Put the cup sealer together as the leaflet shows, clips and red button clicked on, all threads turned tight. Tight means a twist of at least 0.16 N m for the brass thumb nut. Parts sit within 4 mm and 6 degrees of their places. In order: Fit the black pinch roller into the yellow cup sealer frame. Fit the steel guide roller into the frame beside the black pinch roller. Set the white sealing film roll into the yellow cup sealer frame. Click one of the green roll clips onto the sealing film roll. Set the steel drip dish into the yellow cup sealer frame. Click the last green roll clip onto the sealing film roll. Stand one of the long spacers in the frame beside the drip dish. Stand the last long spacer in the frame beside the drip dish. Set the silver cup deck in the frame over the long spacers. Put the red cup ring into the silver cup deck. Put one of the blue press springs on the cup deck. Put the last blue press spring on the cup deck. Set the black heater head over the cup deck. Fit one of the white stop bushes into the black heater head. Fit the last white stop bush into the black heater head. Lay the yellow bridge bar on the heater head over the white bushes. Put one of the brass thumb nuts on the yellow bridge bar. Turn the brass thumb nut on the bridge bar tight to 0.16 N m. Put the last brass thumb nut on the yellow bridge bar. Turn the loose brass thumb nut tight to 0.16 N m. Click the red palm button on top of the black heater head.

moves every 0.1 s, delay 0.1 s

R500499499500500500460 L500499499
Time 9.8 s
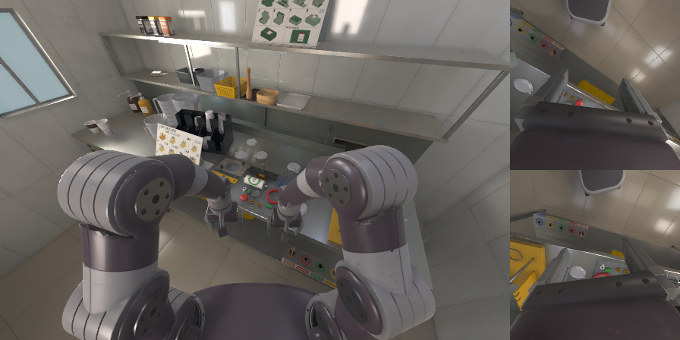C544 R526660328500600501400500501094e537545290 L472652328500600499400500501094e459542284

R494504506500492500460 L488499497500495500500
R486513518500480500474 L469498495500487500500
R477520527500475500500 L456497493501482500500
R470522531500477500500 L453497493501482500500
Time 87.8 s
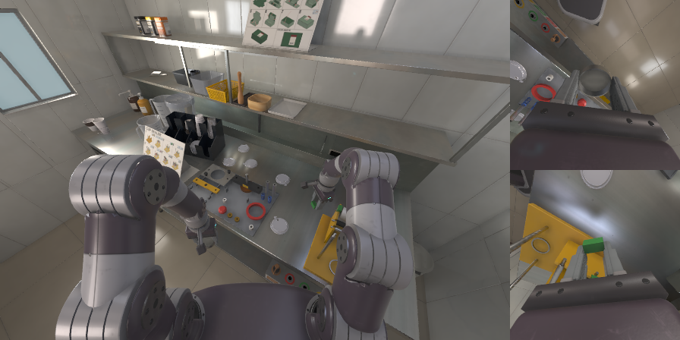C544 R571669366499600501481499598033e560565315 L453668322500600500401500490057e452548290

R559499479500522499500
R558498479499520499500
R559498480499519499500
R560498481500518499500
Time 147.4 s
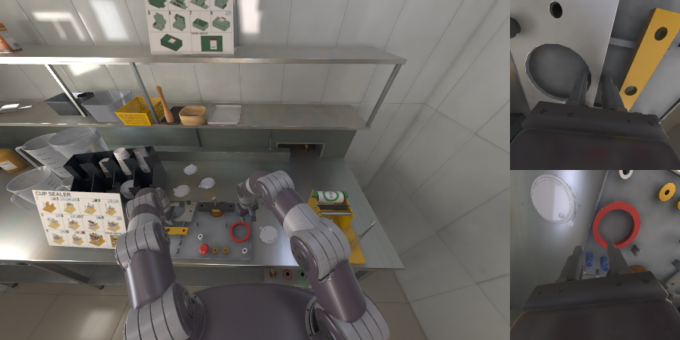C544 R490697365500600501412501452045e513589322 L385720373500600501497501400029e413618326

L501498499500500500471
hold
hold
hold
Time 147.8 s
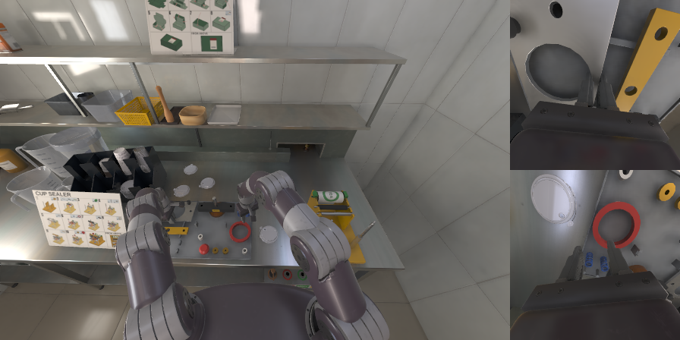C544 R490697365500600501412501452045e513589321 L385720373500600501498501400012e413618326

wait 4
L502498499
hold
hold
hold
L501484499
L502470500
L509457502502498500500
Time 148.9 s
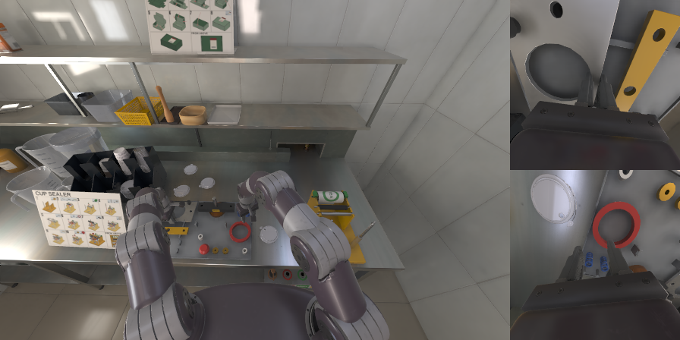C544 R491697365500600501412501452045e514589321 L385718372500600500497500400012e413616326

L519451503502495500500
L531451507504492501500
L542456509505489501500
L548457510505488500500
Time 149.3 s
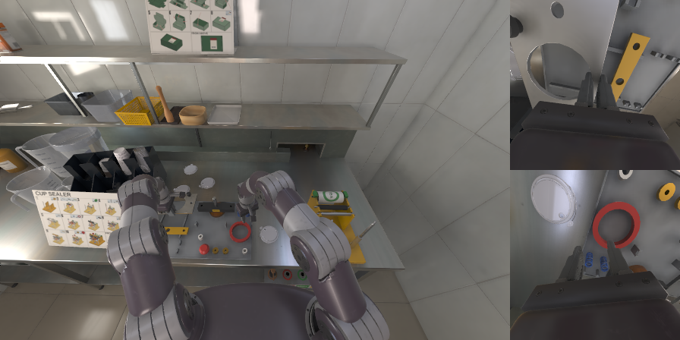C544 R491697365500600501412501452045e514589321 L392700374499600503504503400012e419598325

L549458509505488500500
L549458507506488499500
L549457504506488498500
L549457502506488498500
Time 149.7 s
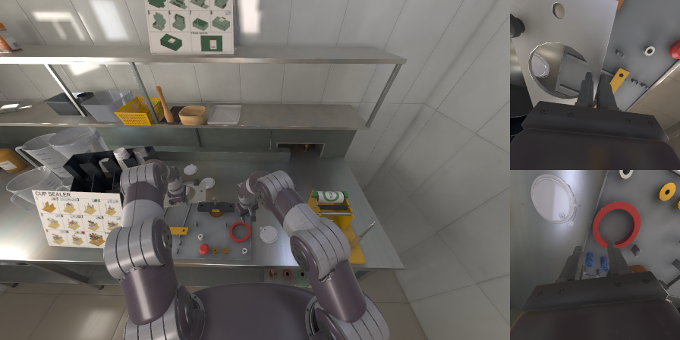C544 R490697365500600501412501452045e513589321 L412683378496599510522510403012e432580322

L549457500506487497500
L550457498507487496500
L548458497507488496500
L546458497507486495500
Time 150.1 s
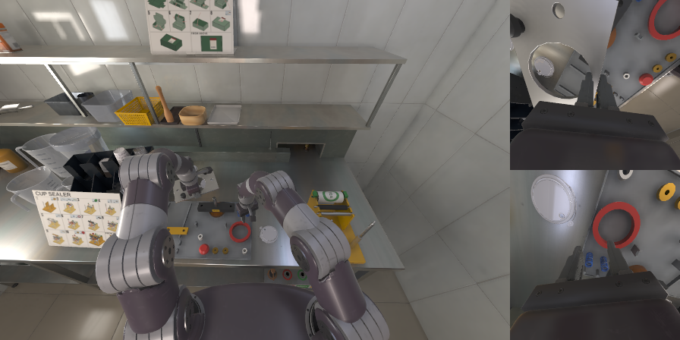C544 R490697365500600501412501452045e513589321 L432666379497598518541517410012e443566314

L543461498507483494500
L535468501507478492500
L527475503507475491500
L515484502506483494500
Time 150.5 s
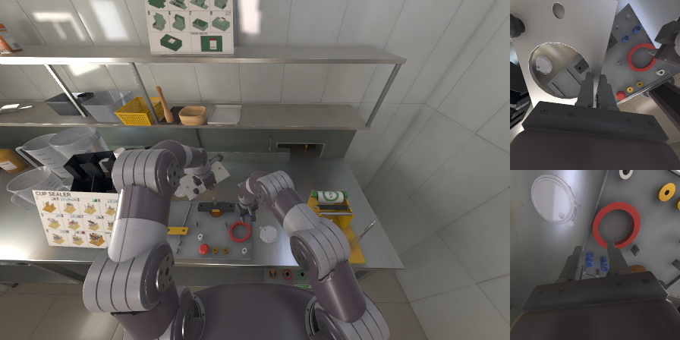C544 R490697365500600501412501452045e513589322 L449651378499596527565521427012e451556305

hold
L501497499501500500500
hold
R501503498500500500486 Le500505499
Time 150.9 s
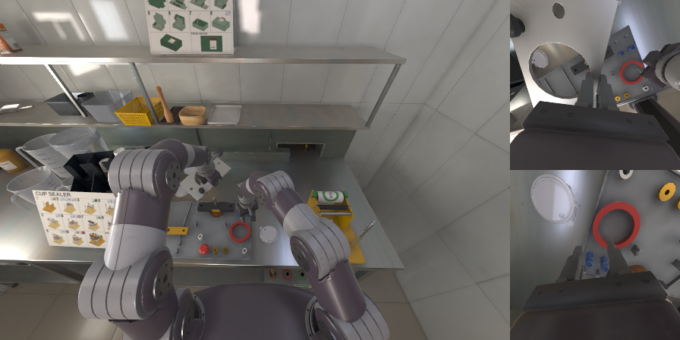C544 R490697365500600501412501452045e513589322 L453648379501595531576520438012e453555302

R501521496
R501540493
R500541494
R501536497
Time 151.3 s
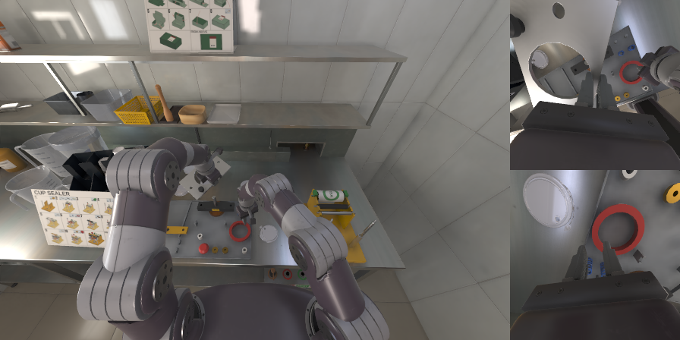C544 R490704364500600501412501452031e512594323 L453646379501595531576520438012e453554302

R501524499501500501500 L501499499501500501500
R501516498 L501498499
R501507498
hold
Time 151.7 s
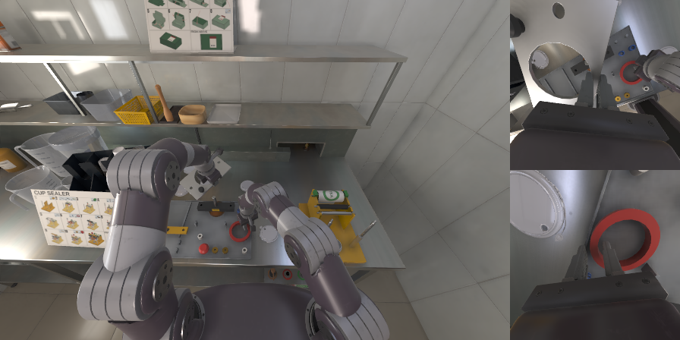C544 R490716363500600501412500452031e511604324 L453646379500595531576520438012e453554302

hold
R501499499500500500470
hold
hold
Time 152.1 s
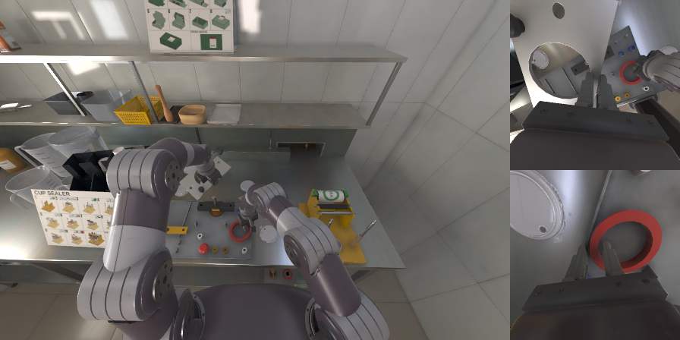C544 R490717363500600501412500452029e511604325 L453646379500595531576520438012e453554302

hold
hold
hold
R501487499
R502473499
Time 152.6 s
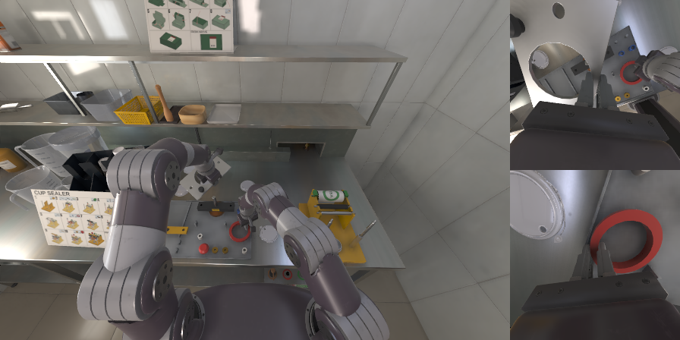C544 R490717363500600501412500452015e511604324 L453646379500595531576520438012e453554302

R507463496500496500500
R515460492500490500500
R529465485499482500500
R542471479499477499500 L505498497501501501500
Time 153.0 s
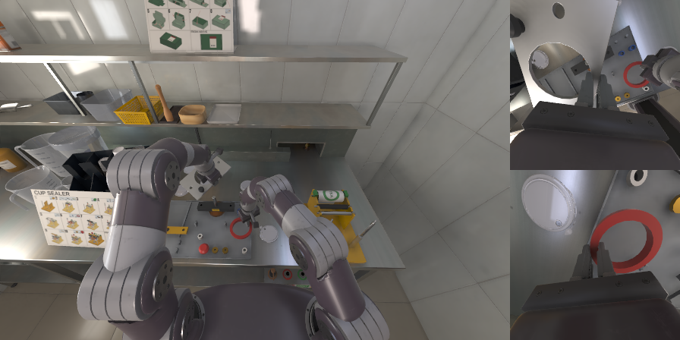C544 R493703362500600502416501446015e514591322 L453646379500595531576520438012e453554302

R547473474499480499500 L528498491498506501500
R546474470499486499500 L551498483495512501500
R546473467499489499500 L563498476494516502500
R544474466499491499500 L562498472493517502500
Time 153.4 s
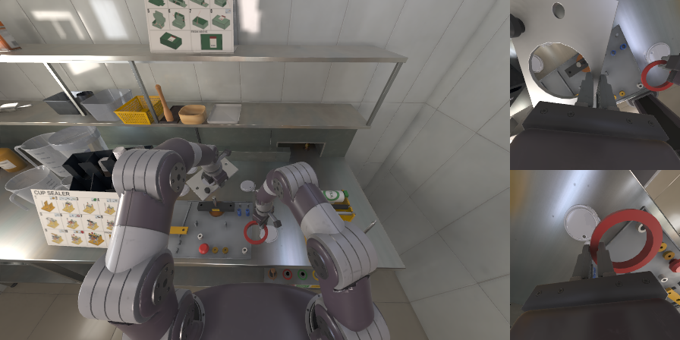C544 R511692352500600501434501425015e525575316 L464646376502596527570518431012e457554301

R542473463499490500500 L560498466491517502500
R539472461499490500500 L556499462491516502500
R536472460499490499500 L552499458491516503500
R534473458499490499500 L549499455491517504500
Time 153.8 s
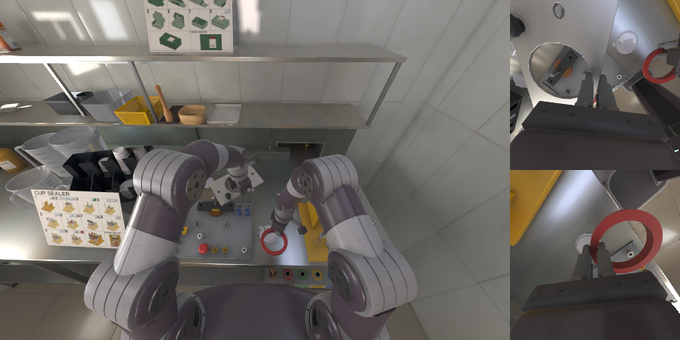C544 R528680337499600501446501416015e535561305 L489646363504599514550511414012e466553298

R531473457499488499500 L548499453492518504500
R528473457499485499500 L544499456494517503500
R524474457499478499500e513475460 L528499471497511502500e511501493
R519477461499474499500e509480462 L509498488e505502497
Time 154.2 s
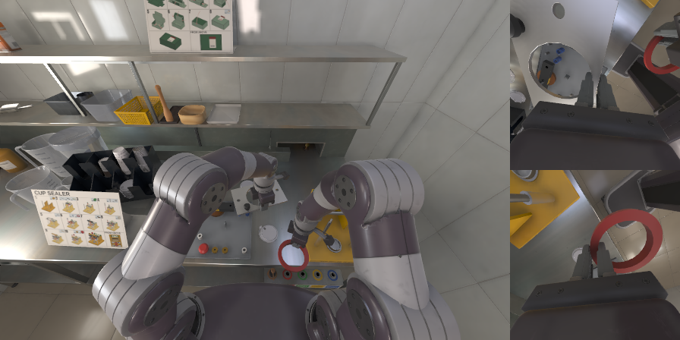C544 R541669320500600501462501407015e544549288 L509647345500600502527502404012e475553294

R510486476499482499500e505488477 Le500500501
R502495491499493499500 L497499500
hold
hold
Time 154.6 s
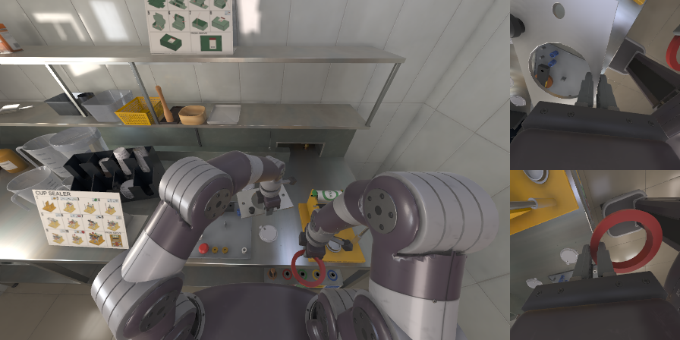C544 R547663311500600502485502401015e546544278 L511647342500600501524501403012e476554294

hold
B500493496
B499482489
B497469481
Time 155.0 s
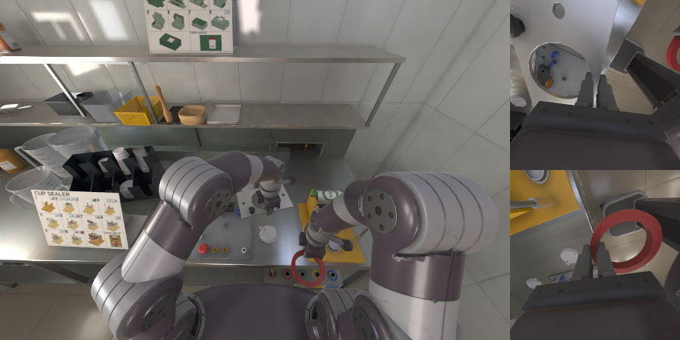C544 R547663310501600502485502401015e547544277 L512647342500600501524501403012e477554293

B496457474
B495448468
B495442464
B494438462
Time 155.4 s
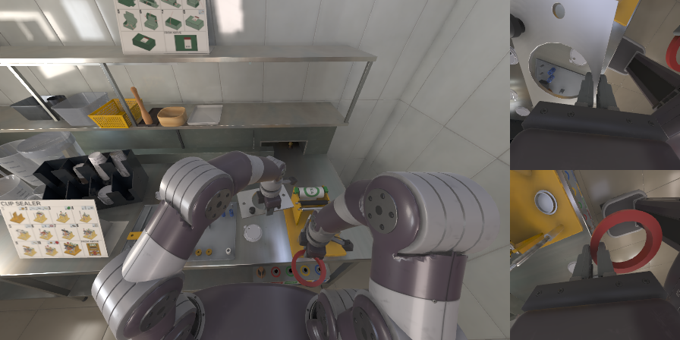C544 R547663310501600502484502401015e547544277 L512647342500600501524501403012e478554293

B494437462
B494440463
B495446467
B495453471
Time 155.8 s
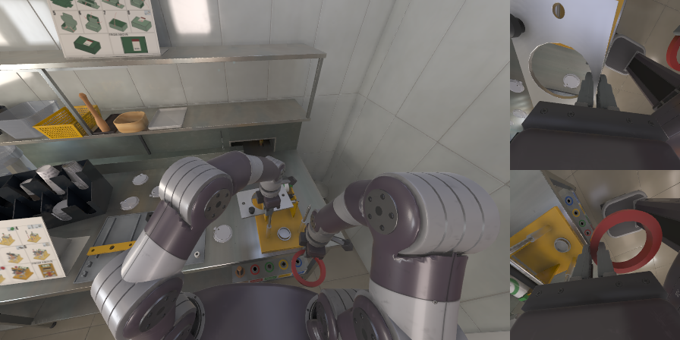C544 R547664310500600502485502401015e549544276 L511647342500600501524501403012e480554293

B497464478
B498476485
L495498499500500499500 B499488493
hold
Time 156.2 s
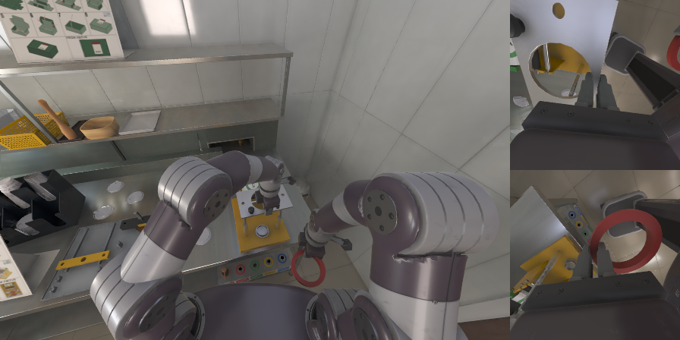C544 R545664311500600502486502401015e543544278 L510647342499600501524501403012e473554294

hold
hold
hold
hold
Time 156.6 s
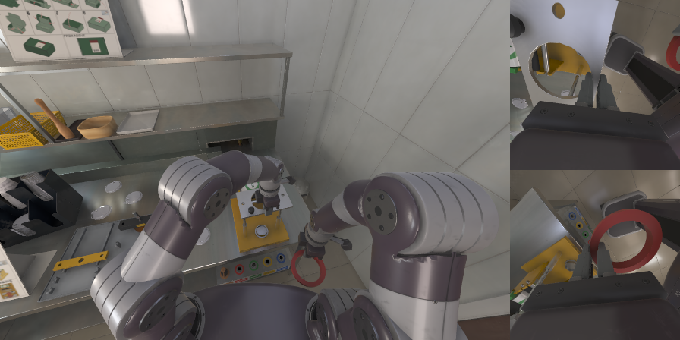C544 R547663310501600502486502401015e547544277 L511647342501600500524500403012e477554294

R501499499500500500500 L502502498
L501506498
L499505498
hold
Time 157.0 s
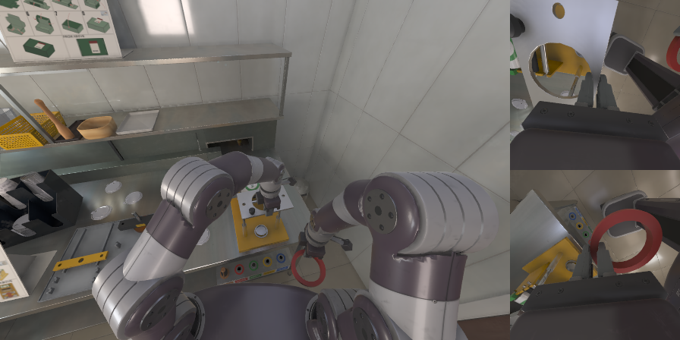C544 R546663311501600502485502401015e546544278 L511649342500600500524500403012e476555294

hold
hold
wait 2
L498498499
L497499499
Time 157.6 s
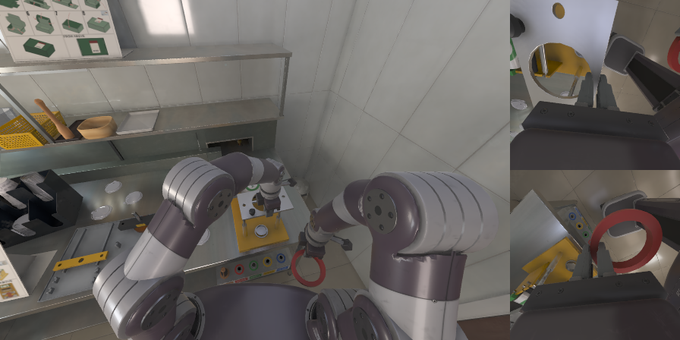C544 R546663311501600502485502401015e546544278 L512650342500600500524500403012e477555294

hold
hold
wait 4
L497504497503500502500
L496509495504500503500
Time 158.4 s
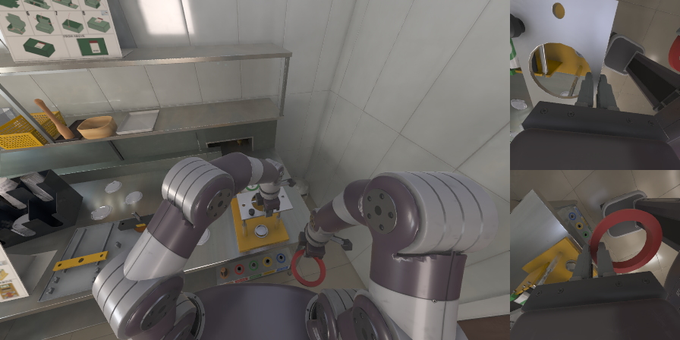C544 R546663311501600502485502401015e546544278 L511650342500600500524500403012e477555294

L496510496503500502500
L498507498
L499504499
hold
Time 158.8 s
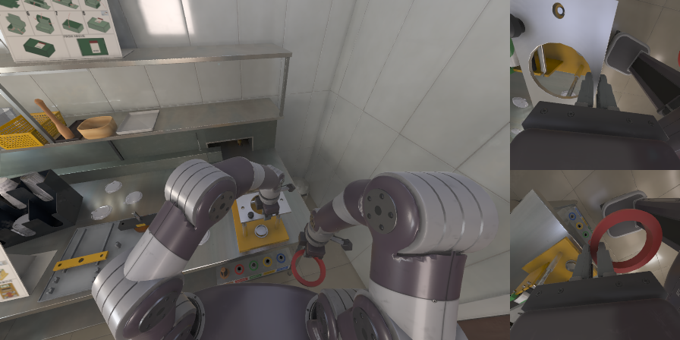C544 R546663311501600502485502401015e546544278 L510654341498600503524504403012e478556294

hold
R499499498
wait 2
L499502499
L499506499
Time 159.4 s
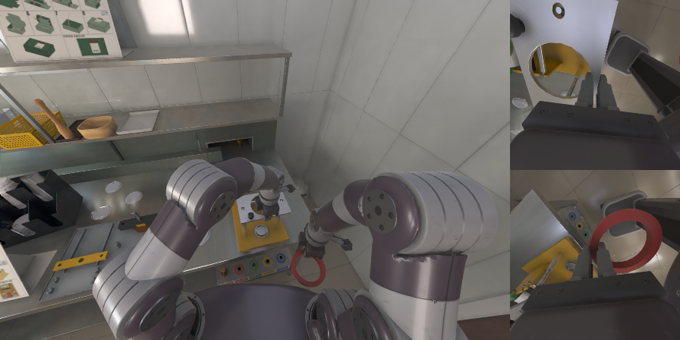C544 R546663311501600502485502401015e546544278 L510655341498600503524504403012e478556294

L499507499
L499507500
L499507499
L499506499
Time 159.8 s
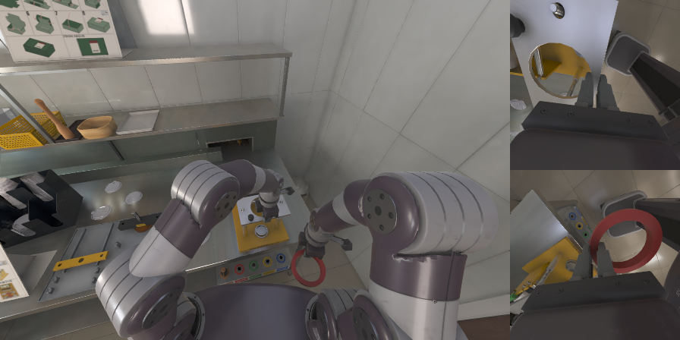C544 R546663311501600502485502401015e546544278 L510659341498600503524504403012e479558296

L499503499
hold
hold
hold
L499510499
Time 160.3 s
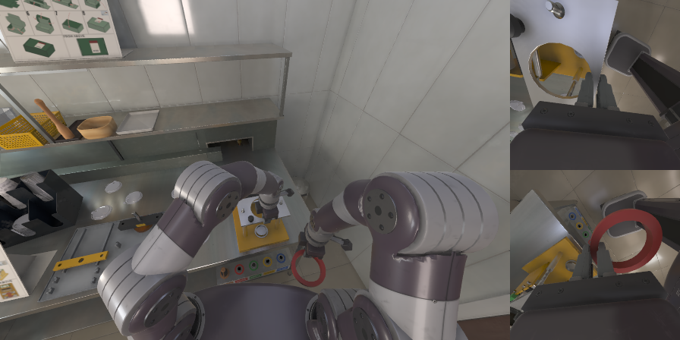C544 R546663310501600502485502401015e546544278 L510661341498600503524504403012e479558296

L499522499
L499526500
L500526500
L500526500
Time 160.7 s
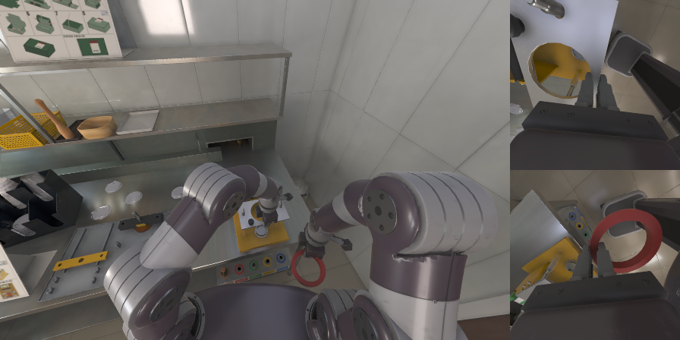C544 R546663311501600502485502401015e546544278 L510669341498600503524504403012e481563299

L499526500
L498526500
L499524500
L499519500
